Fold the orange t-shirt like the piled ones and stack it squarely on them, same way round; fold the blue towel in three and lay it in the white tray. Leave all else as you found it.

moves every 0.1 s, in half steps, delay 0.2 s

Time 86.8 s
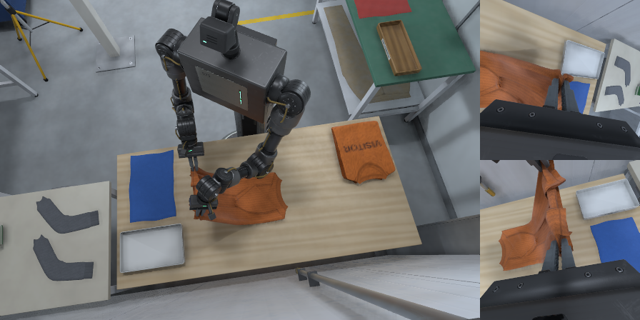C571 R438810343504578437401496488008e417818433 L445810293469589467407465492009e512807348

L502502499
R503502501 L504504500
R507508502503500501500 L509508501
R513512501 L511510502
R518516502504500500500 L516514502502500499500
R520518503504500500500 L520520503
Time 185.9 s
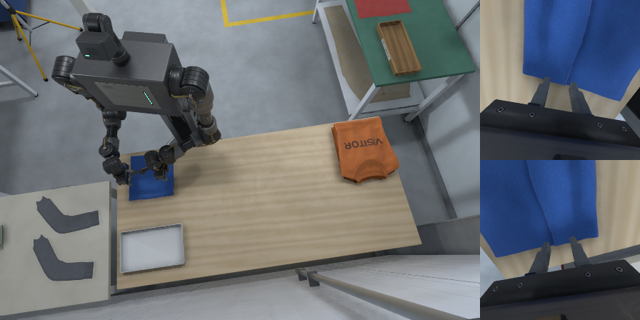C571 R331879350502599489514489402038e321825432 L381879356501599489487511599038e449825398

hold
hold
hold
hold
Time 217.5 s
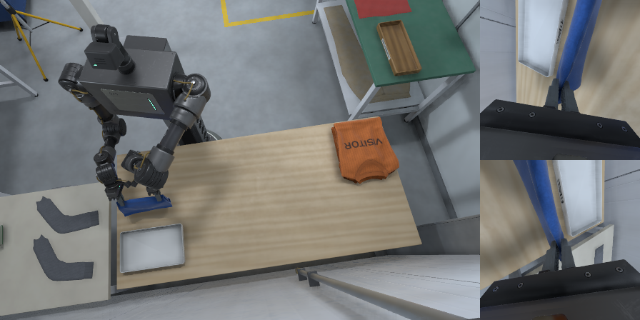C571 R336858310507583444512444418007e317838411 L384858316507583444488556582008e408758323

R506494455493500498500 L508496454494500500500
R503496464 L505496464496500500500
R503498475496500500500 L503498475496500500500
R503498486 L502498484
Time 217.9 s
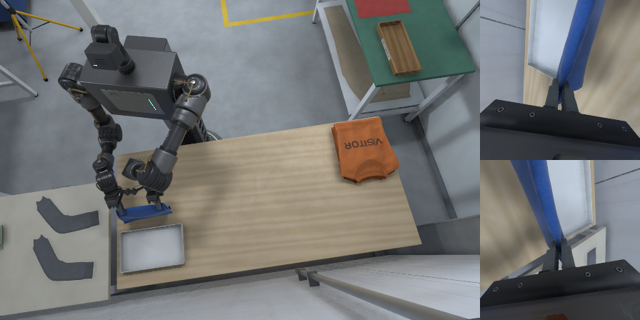C571 R338857300508581441511441420007e315837403 L385857306508581441489559580008e412756321

R500498494
hold
hold
hold
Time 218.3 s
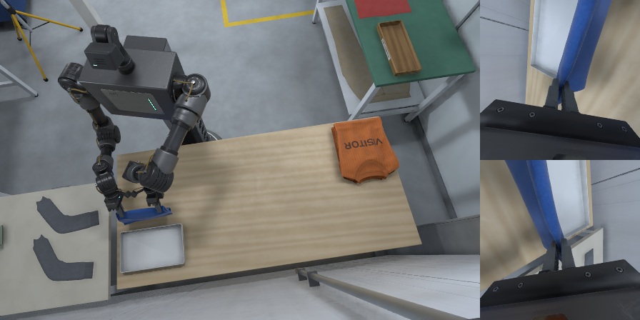C571 R338857298508580441511440421007e314836401 L385856304508580440489560579008e413756321

hold
hold
R498500501
hold
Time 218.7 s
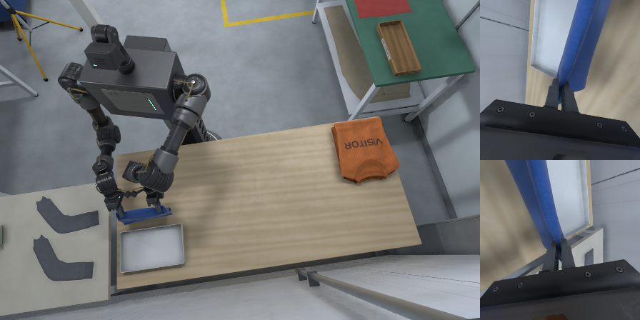C571 R338857298508580441511440421007e314836401 L385856304508580440489560579008e413756321

hold
hold
hold
hold
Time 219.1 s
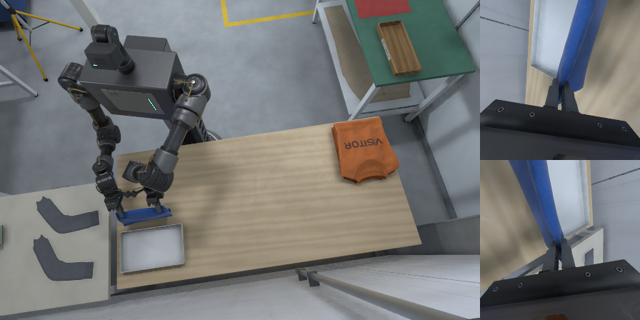C571 R338857298508580441511440421007e314836402 L385856304508580440489560579008e413756321

hold
hold
hold
hold
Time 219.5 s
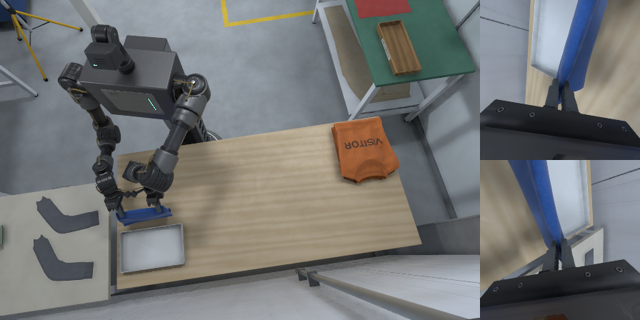C571 R338857298508580441511440421007e314836402 L385856304508580440489560579008e413756321

hold
hold
hold
hold
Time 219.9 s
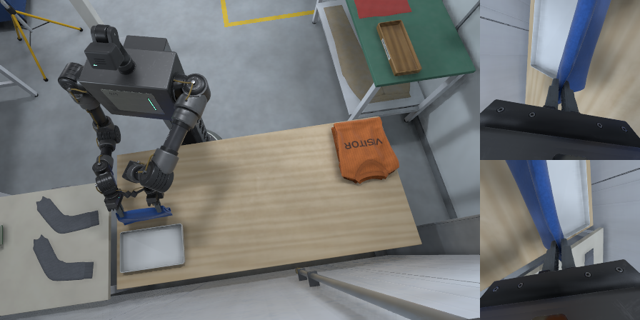C571 R338857298508580441511440421007e314836402 L385856304508580440489560579008e413756321

hold
hold
hold
hold
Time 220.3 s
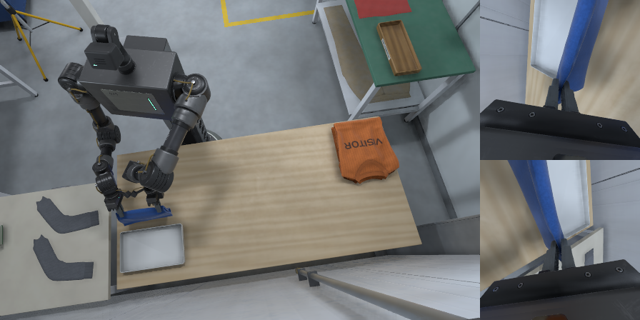C571 R338857298508580441511440421007e314836402 L385856304508580440489560579008e413756321

hold
hold
hold
hold
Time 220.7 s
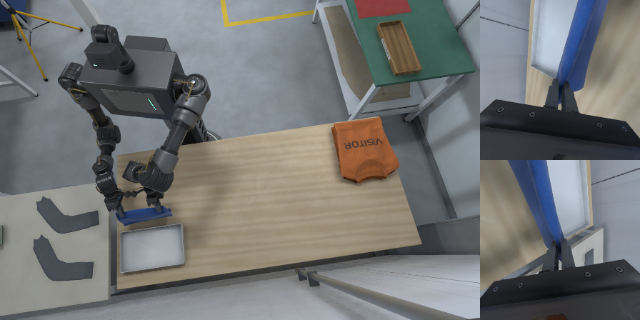C571 R338857298508580441511440421007e314836402 L385856304508580440489560579008e413756321

hold
hold
hold
hold
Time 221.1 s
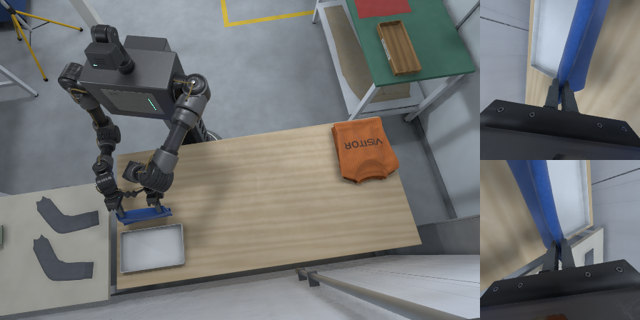C571 R338857298508580441511440421007e314836402 L385856304508580440489560579008e413756321

hold
hold
hold
hold
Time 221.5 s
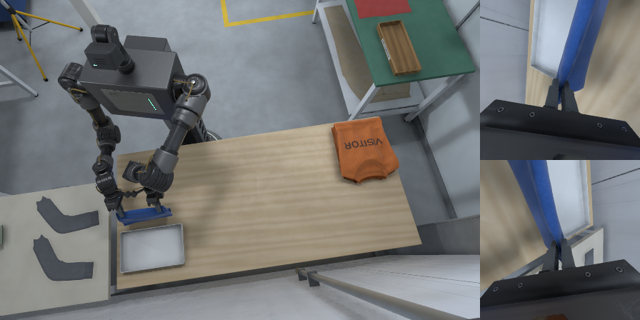C571 R338857298508580441511440421007e314836402 L385856304508580440489560579008e413756321

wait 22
R499500498 L501500497
R500500496 L500500496
R501498491 L503500490
R501498487 L503500486
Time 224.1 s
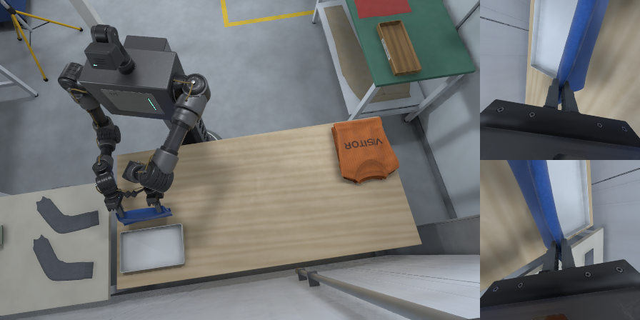C571 R338857298508580441511440421007e314836401 L385856304508580440489560579008e413756321

R501498480497500499500 L503500480497500499500
R503500475496500500500 L503498475
R503498469 L504498471496500500500
R503498464496500500500 L504500466496500500500
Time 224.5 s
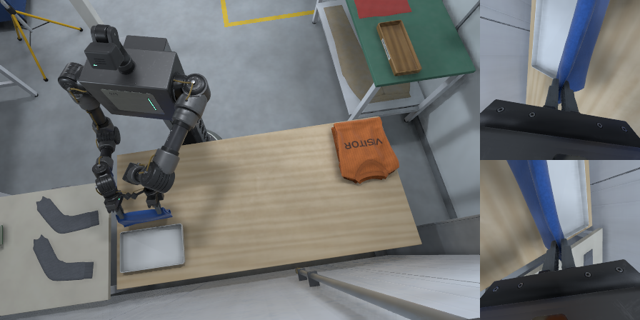C571 R338857295509580440511440421007e314835398 L386857301508579440489561579008e414756320

R506500459496500500500 L504500460496500500500e525512493
R506500455496500500500 L504500455496500500500e533520492
R507498452496500500500 L507500450496500500500
R509498451496500500500 L507502450496500500500e528514494
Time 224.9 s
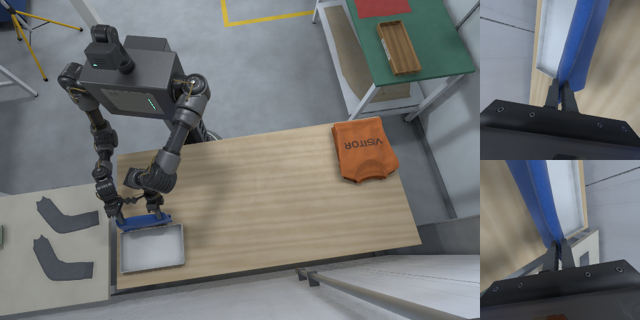C571 R339857288509578438511438423007e312833392 L386856294509578438489562577008e419758318

R509498450494500500500 L507500450494500500500e532520494
R506500448494500500500 L507500450494500500500e536520493
R508502448495500498500 L508502448e533522496
R509502450495500498500 L508504448496500500500
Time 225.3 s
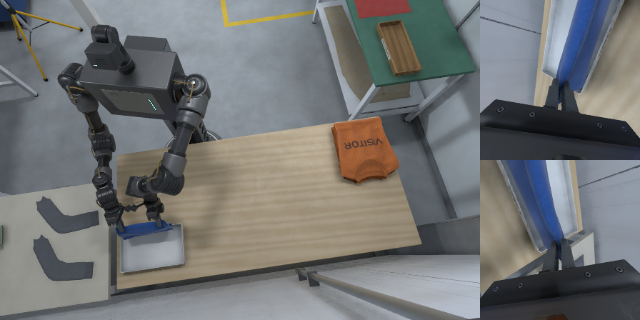C571 R341857278509576436511435424007e312830384 L387857284509576436489565575008e425761317

R507502450496500500500 L508502448496500500500
R505502451496500500500 L507502450496500500500e515508499
R507502450496500500500 L507502450496500500500e519516499
R509502450496500500500 L509504450494500500500
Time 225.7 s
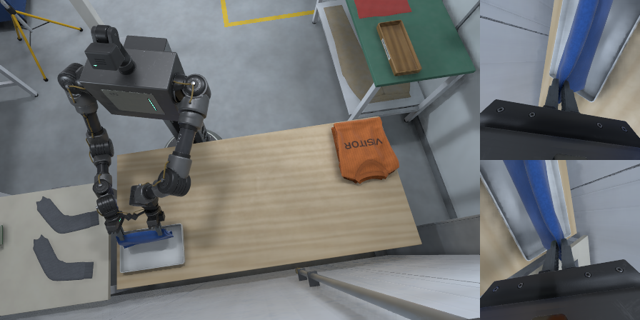C571 R342858267509575434510434426007e313825376 L389857273509575434490567574008e429763317

R508504448494500500500 L510504447494502500500
R508504448494500500500 L508506448494502500500
R506508448496500500500 L506508448
R507508450496500500500 L505510451496500500500e502524506
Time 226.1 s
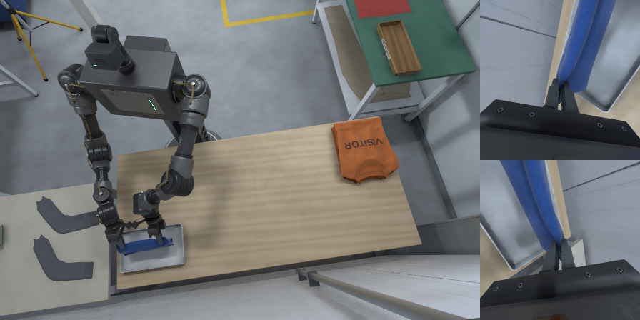C571 R344858257509573432510431428007e315820367 L390858263509573432490569572008e431766317

R507514450 L507512450
R507520452497500499500 L510520453
R508530459 L508530459
R503538469 L503540469
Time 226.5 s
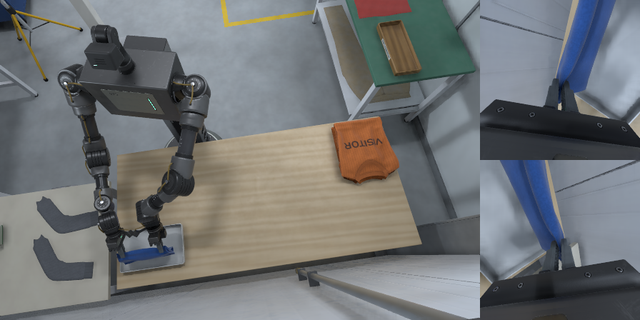C571 R345861247510571430510430430007e319812358 L392861253510571430490570570008e430770318

R501544487503500501500 L499544487500500500500e488548520
R497546503 L500546504503500501500
R497542520505500502500 L498544522504500500500
R497538531507500502500 L497538531506500500500
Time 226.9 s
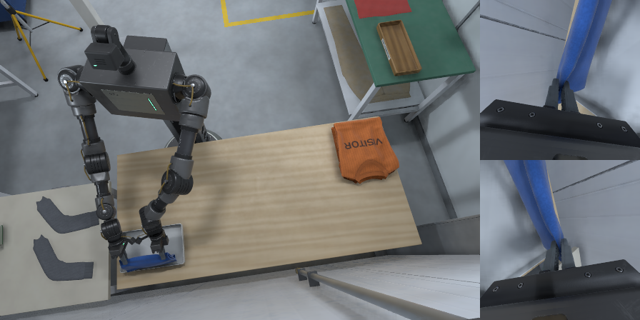C571 R346869241510572431510430429007e324804351 L392869248510572431490570571008e427778322

R495534536507500502500 L493534537507500502500
R494532539507500502500 L494532539507500502500
R494530539509500501500 L495530538509500501500
R495528538509500501500 L497528537509500501500
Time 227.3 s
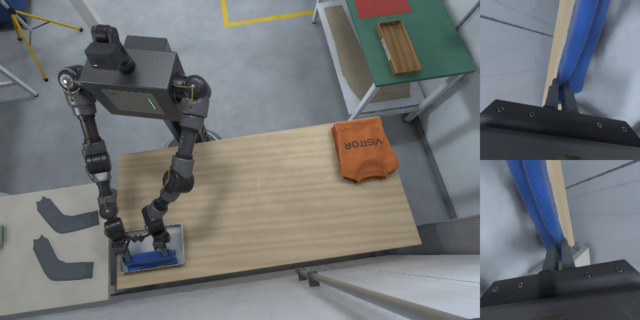C571 R345876247509575434511433426007e323809355 L392876253509575434490567574008e427782323

R495528536511500500500 L497528536511500500500
R495528536511500500500e498522522 L494528534511500502500
R495526532511500502500 L493526533511500502500
R497526531511500502500 L495526532513500501500
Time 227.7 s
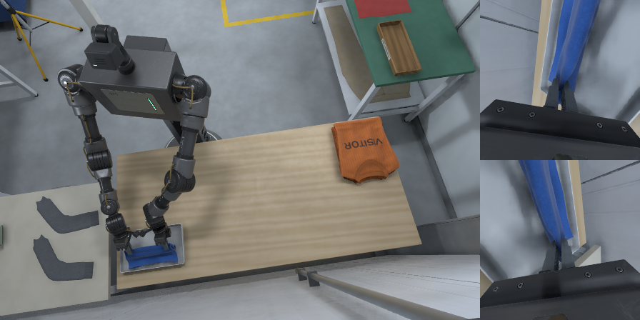C571 R344882255509579439511438422007e321814360 L391882261508579439489562578008e428785324

R496524527511502502500 L498524529513500501500
R497524525511500502500 L497522525511500502500
R497518520511500502500 L497518520509500501500
R498516518509500501500 L498516518507500502500
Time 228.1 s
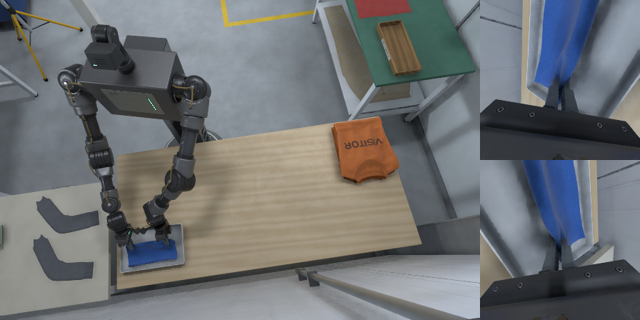C571 R343887261508583445511444418007e321816362 L390887266507584446489555583008e427787326

R499514513506500500500 L499514513507500502500
R498512511504500500500 L498512511
R498506507504500500500 L498508507
R500504504 L500504504502500499500
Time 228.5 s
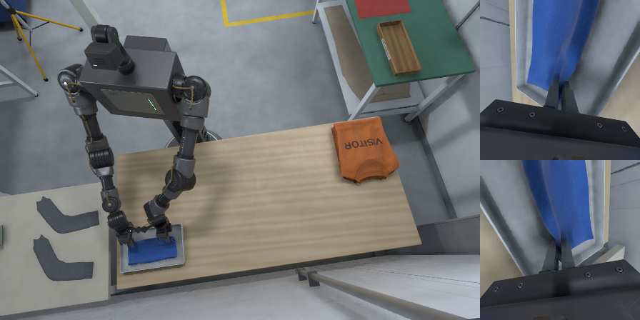C571 R343890264507586449512449415007e321816362 L389890270507586450488551585008e427789326

hold
hold
hold
hold
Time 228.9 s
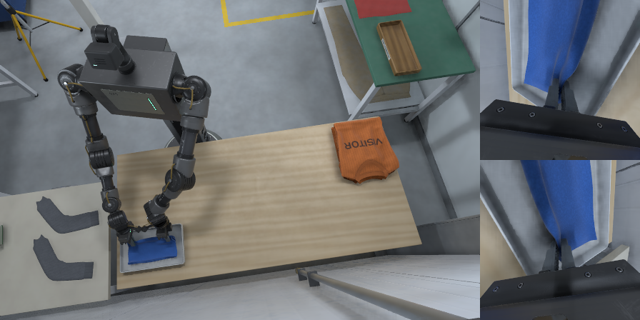C571 R342891264507587451512450414007e321816362 L389891270507586450488550586008e427789327

R499500503503500501510 L501500502504500500500
R500498504507500502513 L500498504507500502513
R498496507511500502500 L499496509510500503500
R499496509513500501508 L500496511513500501521
R497498510516500502500 L499496509516500502500
R499498509516500502508 L497496510516500502508
